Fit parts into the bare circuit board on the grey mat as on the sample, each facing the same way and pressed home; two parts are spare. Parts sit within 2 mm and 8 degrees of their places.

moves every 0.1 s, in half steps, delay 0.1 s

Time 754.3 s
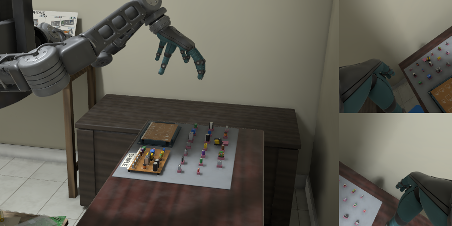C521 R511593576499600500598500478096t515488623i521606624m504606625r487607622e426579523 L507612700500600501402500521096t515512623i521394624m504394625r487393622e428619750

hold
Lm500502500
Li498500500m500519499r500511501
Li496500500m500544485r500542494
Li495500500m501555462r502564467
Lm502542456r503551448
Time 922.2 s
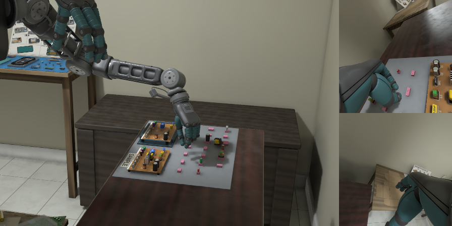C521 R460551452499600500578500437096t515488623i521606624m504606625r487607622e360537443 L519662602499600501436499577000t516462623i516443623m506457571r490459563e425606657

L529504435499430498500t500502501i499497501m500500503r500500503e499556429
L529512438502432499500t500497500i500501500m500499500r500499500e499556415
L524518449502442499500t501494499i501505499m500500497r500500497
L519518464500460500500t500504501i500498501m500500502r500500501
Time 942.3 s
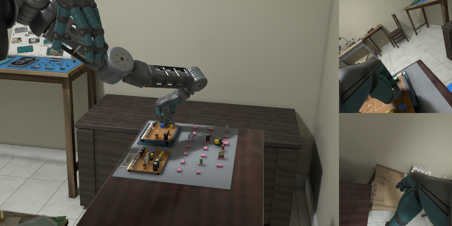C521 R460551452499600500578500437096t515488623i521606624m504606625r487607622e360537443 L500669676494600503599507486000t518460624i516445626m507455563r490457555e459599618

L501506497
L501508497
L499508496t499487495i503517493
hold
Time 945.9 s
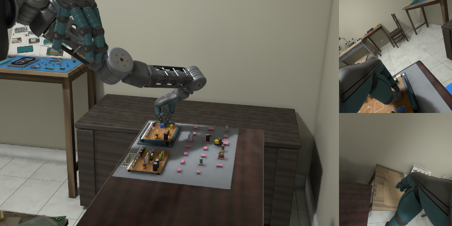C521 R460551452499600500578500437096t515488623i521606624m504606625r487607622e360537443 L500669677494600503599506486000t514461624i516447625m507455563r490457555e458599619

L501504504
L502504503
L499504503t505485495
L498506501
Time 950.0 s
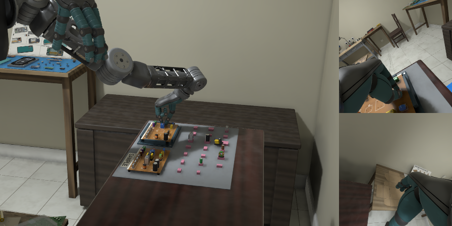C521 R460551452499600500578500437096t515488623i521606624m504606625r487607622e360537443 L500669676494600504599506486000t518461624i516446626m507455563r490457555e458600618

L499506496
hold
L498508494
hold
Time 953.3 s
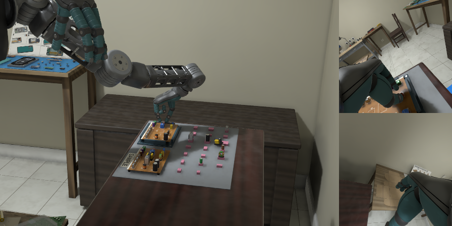C521 R460551452499600500578500437096t515488623i521606624m504606625r487607622e360537443 L499666676496600502599504490005t517468625i516441625m507455564r490457557e458600617

L501502502
L500506500t500494500i501506500
L500504500t500495500r500500501
Lt500495500
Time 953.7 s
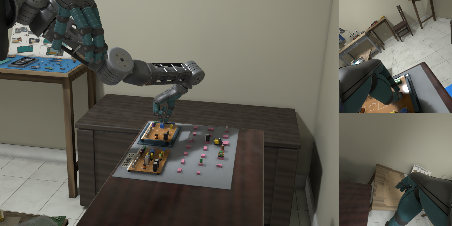C521 R460551452499600500578500437096t515488623i521606624m504606625r487607622e360537443 L500666676498600501600502496000t515463625i516447626m507456574r490460566e458600618

Lt500496499i500505499
Lt500492497i501509497m500500498r500500498
Lt501495498i501506498m500500497r500500497
Lt500495499i500503499m500500497r500500497
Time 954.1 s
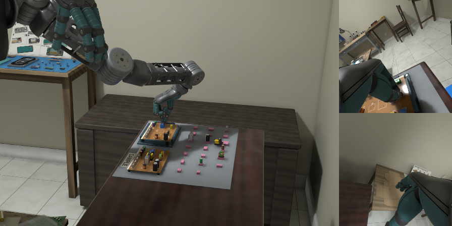C521 R460551452499600500578500437096t515488623i521606624m504606625r487607622e360537443 L499667677498600501600502496000t515460625i517450625m507456574r490460566e458600618

Lt500496499i500501500
L500502500m500500501r500500501
L500504500499498498500t501494498i501502499
L499504503t501493498i501505498m499500500r500499500
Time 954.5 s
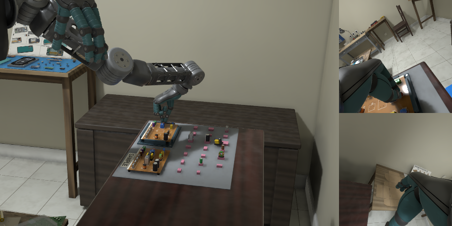C521 R460551452499600500578500437096t515488623i521606624m504606625r487607622e360537443 L499667677498600501600502496000t515460625i517449626m507456571r490460563e458600618

L500510500m500500498r500499498
L499518496m500500497
L497522492t501493498i502509497r500500498
L493526490t501492498i501511497m500500497r500500498
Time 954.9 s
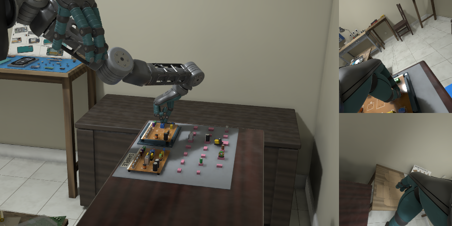C521 R460550452500600500578500437096t515488623i521606624m504606625r487607622e360537443 L500668677499600501600501497000t514458624i517448625m506456570r490459562e458600618

Lr500499497
Lm500500497
L492524488i502511496
Lr500500499
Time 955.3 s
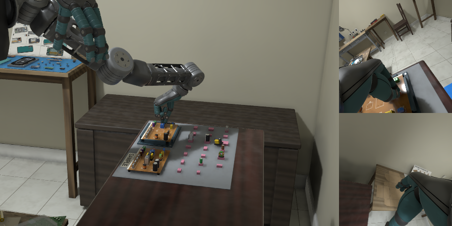C521 R460551452500600500578500437096t515488623i521606624m504606625r487607622e360537443 L500668677500600501600500497000t512458624i517449625m506456567r490458559e458600618

hold
L491526487
L490530485
L490530485
L489530483
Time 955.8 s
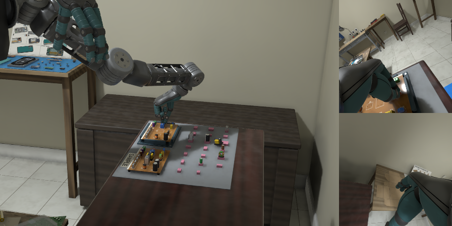C521 R460551452500600500578500437096t515488623i521606624m504606625r487607622e360537443 L500668677500600502600500497000t512458624i517449625m506456566r490458558e458600618

hold
hold
L490534485
L489536483
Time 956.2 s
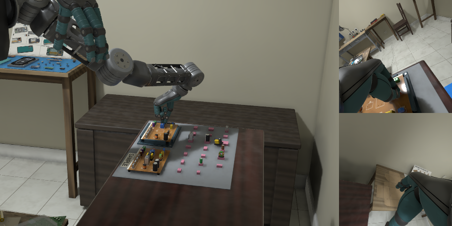C521 R461551452500600500578500437096t515488623i521606624m504606625r487607622e360537443 L500668677500600502600500497000t512458624i517449625m506456566r490458558e458600617

hold
hold
hold
L492510491
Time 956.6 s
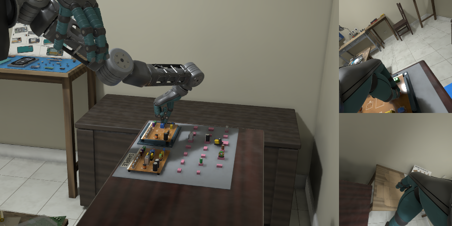C521 R461551452500600500578500437096t515488623i521606624m504606625r487607622e360537443 L500668677500600502600500497000t512458624i517449625m506456566r490458558e458601617

L496488498
L499486503t503491497
Lt503497500i500499501m500500501r500500501
Lm500500504r500501504
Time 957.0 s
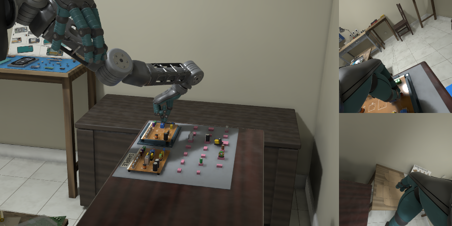C521 R460551452499600500578500437096t515488623i521606624m504606625r487607622e360537443 L499667676499600501600501496000t512460625i517451625m506456566r490458558e458600618

Lm500500506r500501505
Lt502496499m500500505r500501505
L504494495t502494498i500503499m500500503
L505488489t502494498i500504499
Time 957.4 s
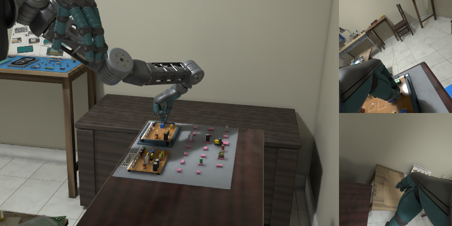C521 R460550452499600500578500437096t515488623i521606624m504606625r487607622e360537443 L499666677499600501600501496000t513460625i517449626m506456571r490459563e458600618

L506488487
L504490488t502495499i500503499e507494481
L503492493t502495499i501504499m500500499r500500499e507492486
hold
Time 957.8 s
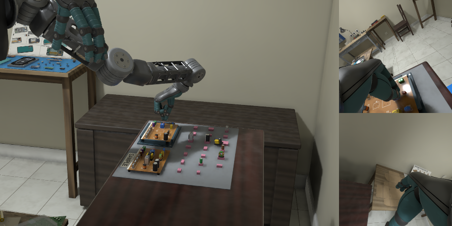C521 R460551452499600500578500437096t515488623i521606624m504606625r487607622e360537443 L500664674499600501600501496000t513459625i517448626m506456572r490459565e459599615

Lt502496498i501504499
Li500503499
hold
Lt502495498i501504498m500500499r500500499
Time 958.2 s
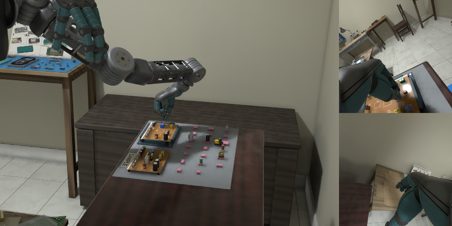C521 R460551452499600500578500437096t515488623i521606624m504606625r487607622e360537443 L501663674499600501600501496000t513459625i517448626m506456572r490459564e460599614

L499504503500508500500t502496498i501502499
L498508508500522500500t502501499i500496500m500500501r500500501
L496510512500532500500t502506500i499489501m500500503r500500503
L494510513502534499500t501508500i498487501
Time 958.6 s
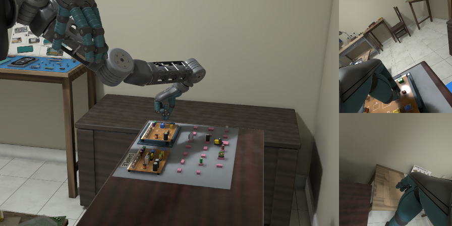C521 R460551452499600500578500437096t515488623i521606624m504606625r487607622e360537443 L501664675499600501599501489000t513461624i518451625m506457571r490459563e459600613

L497508509500526500500t501506500m500500502
L499506503500512500500i499495500
hold
L500500500
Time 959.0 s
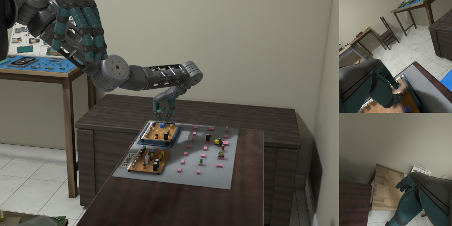C521 R460551452499600500578500437096t515488623i521606624m504606625r487607622e360537443 L500666677499600501596501471005t515468624i516438626m506457574r490459566e456604611

hold
L500506500
L500516500t500499501
L500520500
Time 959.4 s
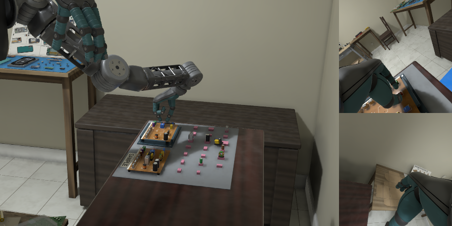C521 R460551452499600500578500437096t515488623i521606624m504606625r487607622e360537443 L500667677499600501596501471006t515468624i516438626m506457574r490459566e456604611

L500514500t500499500
L500508500
hold
hold
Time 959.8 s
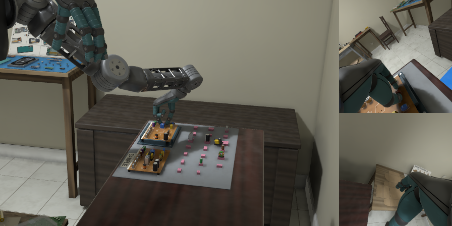C521 R460551452499600500578500437096t515488623i521606624m504606625r487607622e360537443 L500669677499600501596501471004t515467624i516438626m506457574r490459566e455604612

Lt500496500i500506500
hold
Lt500496500i500507499
Lt500496500i501507499
Lt500496500
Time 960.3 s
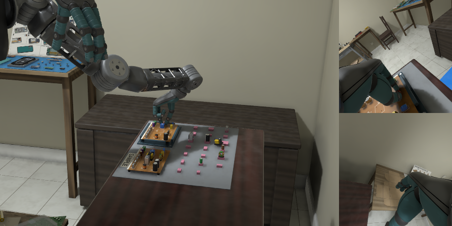C521 R460551452499600500578500437096t515488623i521606624m504606625r487607622e360537443 L500669677499600501596501471000t515463624i516444626m506457574r490459566e455604612

Lt500498499i500503499
Lt501493497i502508496m500500498r500500498
Lt502487495i503513494m500500497r500500497
L500500500500498500500t502486495i503514495m500500497
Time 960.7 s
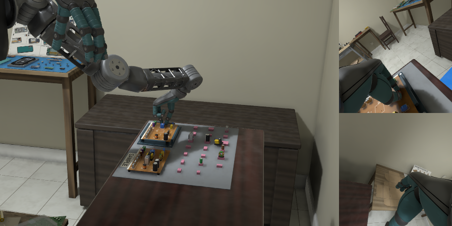C521 R460551452499600500578500437096t515488623i521606624m504606625r487607622e360537443 L500669677499600501596501471000t515463624i516446626m506457574r490459566e455604612

L501500502500490500500m500500497r500500497
L501500502500482500500i501513495m500500497r500500497
L501500502500480500500m500500497
L500500500500480500500m500500497r500500497
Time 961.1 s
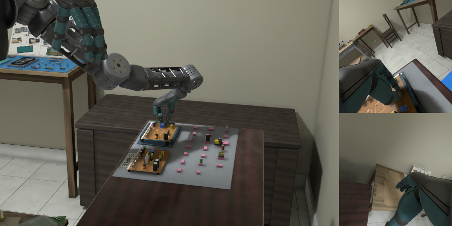C521 R460551452499600500578500437096t515488623i521606624m504606625r487607622e360537443 L500669677499600501598501480000t515462624i518447626m506456569r490459561e457602615

L500500500500486500500
Lm500500497r500499497
hold
Lm500500497r500499498
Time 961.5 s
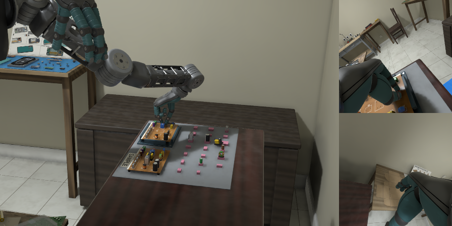C521 R460551452499600500578500437096t515488623i521606624m504606625r487607622e360537443 L500670677499600501599501488000t515462624i517447625m506456566r490459558e458600617

hold
L500498500500498500500
L500496500500494500500t503487496m500499499r500499499
hold
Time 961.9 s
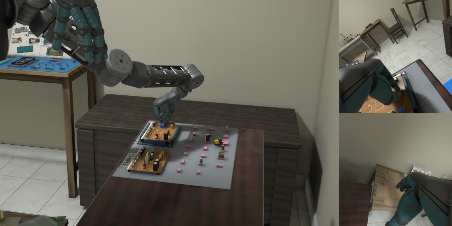C521 R460551452499600500578500437096t515488623i521606624m504606625r487607622e360537443 L500669677499600501599501488000t515462624i517447625m506456564r490458557e458600617

hold
hold
L500502500t503484493i502516493
L500506500t504475488i504525487r500500501
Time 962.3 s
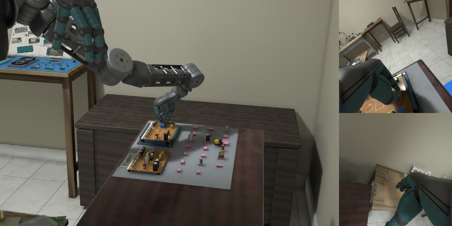C521 R460551452499600500578500437096t515488623i521606624m504606625r487607622e360537443 L500669677499600501600501490000t515462624i517447625m506455563r490457556e458600617

L499510498500496500500t505472486i505527485
L498512497500494500500t505471486i506528484
L497518492500494500500i506528485r500500499
L496524491500494500500
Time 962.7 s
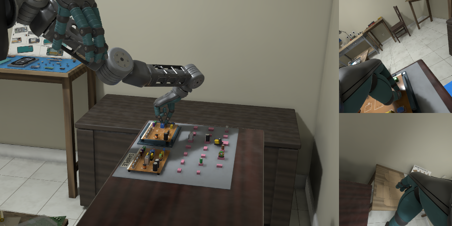C521 R460551452499600500578500437096t515488623i521606624m504606625r487607622e360537443 L500670677499600501600501493000t515461624i516447625m506455563r490457557e458600618

L496524491t504471486i506528484
hold
hold
L498516494t503478491i504522490
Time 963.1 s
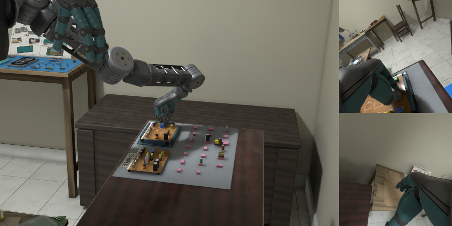C521 R460551452500600500578500437096t515488623i521606624m504606625r487607622e360537443 L500670677499600502600502496000t515461624i517448625m506455563r490457555e458599618

L498508497t501492497i501508497
L499504498t500501500i500499500
L500500500t500503500i499497500
Lt500504500i499495500
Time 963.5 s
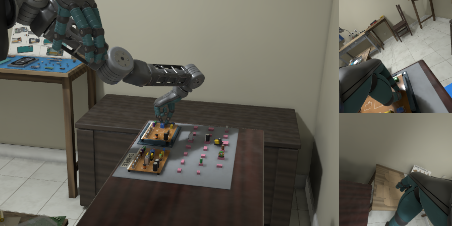C521 R460551452499600500578500437096t515488623i521606624m504606625r487607622e360537443 L500670677499600502600501495000t514463624i516447625m506455563r490457555e459599619

L500500500
hold
Lt501500500
L500498500i500498500m500500502r500501503
L500486500
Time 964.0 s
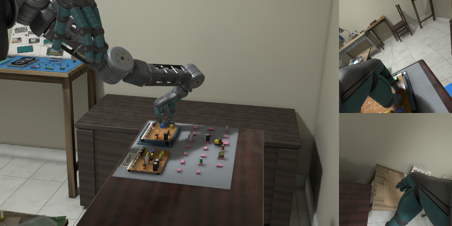C521 R460550452499600500578500437096t515488623i521606624m504606625r487607622e360537443 L500670677499600501600501495003t514467624i516443625m507455563r490457555e459599619

L500474500i500498500r500501505
L500478500500504500500t500501500m500502505r500501505
L502492499500506500500t500496501i500503501m500501509r500502507
L499500498500504500500
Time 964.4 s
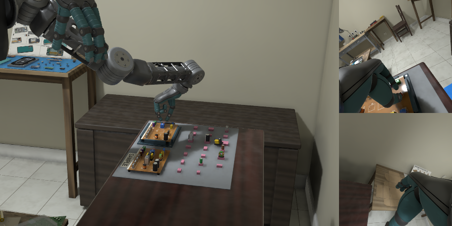C521 R460551452499600500578500437096t515488623i521606624m504606625r487607622e360537443 L500666677499600501600501494003t515466624i516441625m507456566r490459561e459599617

L500502500t500496500i500505500
Lt500494500i501507500
L501502502t500494500
L500504500t500495500
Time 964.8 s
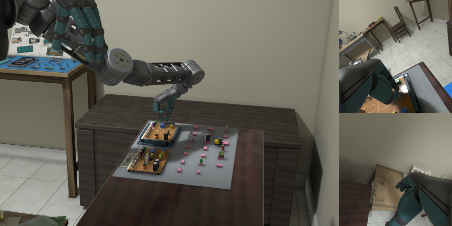C521 R460551452499600500578500437096t515488623i521606624m504606625r487607622e360537443 L500666677499600501600501493000t515462625i516446626m507456574r490460566e459600616

Lt500496498i500505498
Lt501495498i501506498m500500498r500499498
Lt500495498m500500497r500500497
Lm500500497r500500497
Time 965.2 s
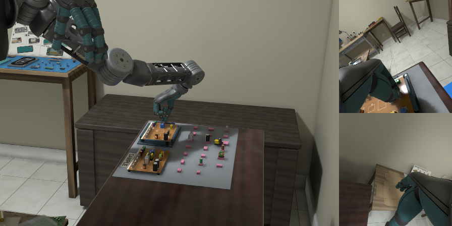C521 R460551452499600500578500437096t515488623i521606624m504606625r487607622e360537443 L500666677499600501600501493000t515459625i517448625m507456573r490460565e459600617

Lm500500497r500500497
L500502500r500499498
L500504500m500500498
L500506500500496500500r500499499
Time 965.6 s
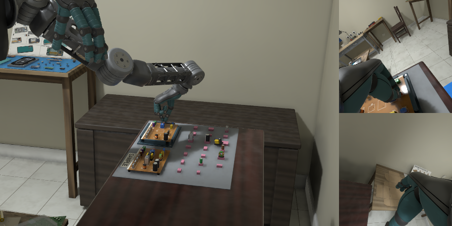C521 R460551452499600500578500437096t515488623i521606624m504606625r487607622e360537443 L500667677499600501600501493000t515459625i517448625m507456569r490459561e459600617

L499510498500490500500
L499514496500488500500t500496499
L498518494498486501500t501491497i501509497m500500499
L496520491498488501500t501492498i501508498m500500498r500500499
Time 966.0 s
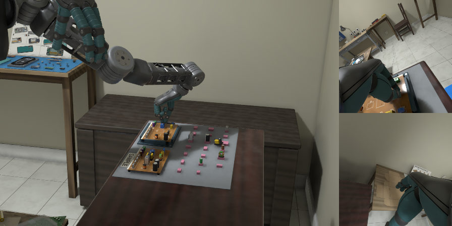C521 R460550452500600500578500437096t515488623i521606624m504606625r487607622e360537443 L500668677499600502600501501000t514458624i517449625m507456568r490459560e459598620

L496520491497492499500t501492497i501509497m500500497r500499498
Lr500499497
Lt502493497i501508497m500499498
hold
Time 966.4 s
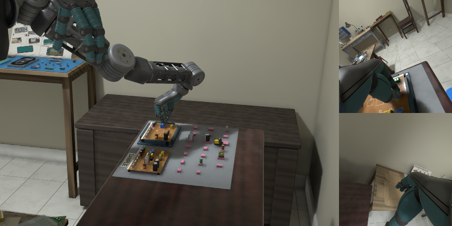C521 R460551452500600500578500437096t515488623i521606624m504606625r487607622e360537443 L500668677499600501600501505000t514458624i517450625m507456566r490458558e459597621

L496516491500504500500
L498502494500514500500t502491498i501508497m500500499
L501486497498522501500t502493498i501507497
L500486500498516501500t502492498
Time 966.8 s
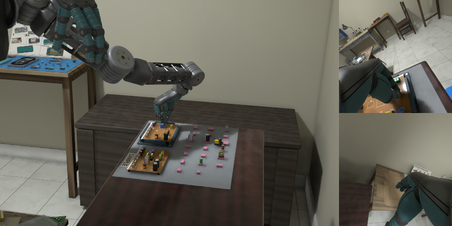C521 R460551452499600500578500437096t515488623i521606624m504606625r487607622e360537443 L500668677499600501600501499000t513459624i517449625m507455564r490458557e459599619

L502492503t503491497i502509497
Lr500500499
Lm500500499r500499499
L501498497500502500500r500499499
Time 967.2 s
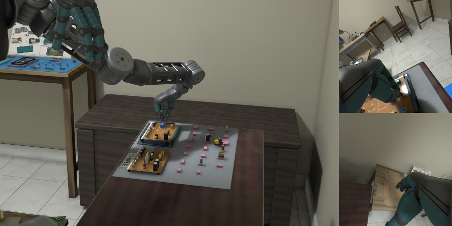C521 R460551452499600500578500437096t515488623i521606624m504606625r487607622e360537443 L500666677499600501600501494000t514458624i518449626m507455564r490457557e459599618

L506484494500510500500
L512472490499522498500
L523474480499540498500t502495499i500505498r500500499e496510454
L533484471500556500500t502497499i500503499m500500501r500501500
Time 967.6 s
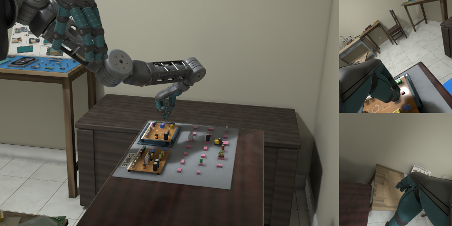C521 R460551452499600500578500437096t515488623i521606624m504606625r487607622e360537443 L502662675499600500598501482000t514458624i518449626m507455563r490457556e458600614

L540494466502566499500t501501500i499499500m500500503r500502503
L540498466502570499500t501508500i498491501m500500506r500501505
L540500466500570500500t501513500i498486500m500500506r500501505
L540500466500570500500t501512500i499487500m500500506r500501506
